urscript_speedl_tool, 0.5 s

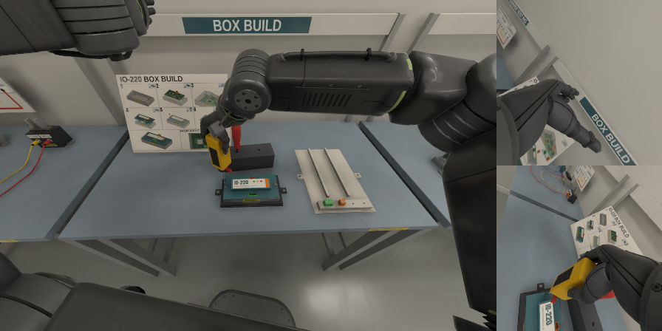R -78 279 317, 0 100 1, -77 0 63, 35, tips 10 16 104, 20 63 105, 4 65 105, -10 65 103, -23 59 91. L -159 14 445, 52 1 85, 85 -4 -52, 81, tips 13 10 103, 18 -89 104, 3 -89 105, -11 -90 102, -24 -88 86. Base. Camera 497, 0 74 67, 100 0 0

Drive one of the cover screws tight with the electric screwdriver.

speedl(in_tool([-0.001, 0.000, -0.011, 0.01, 0.00, -0.24]), a=5) # right
rq_move(191) # right
set_thumb([0.002, 0.001, -0.002]) # right
set_index([0.000, 0.000, 0.000]) # right
set_middle([0.000, 0.000, 0.000]) # right
set_ring([0.000, 0.000, 0.000]) # right
set_little([0.000, 0.000, 0.000]) # right
speedl(in_tool([0.000, 0.000, 0.000, 0.00, 0.00, 0.00]), a=5) # left
rq_move(0) # left
set_thumb([0.000, 0.000, 0.000]) # left
set_index([0.000, 0.000, 0.000]) # left
set_middle([0.000, 0.000, 0.000]) # left
set_ring([0.000, 0.000, 0.000]) # left
set_little([0.000, 0.000, 0.000]) # left
set_base([0.000, 0.000, 0.000])
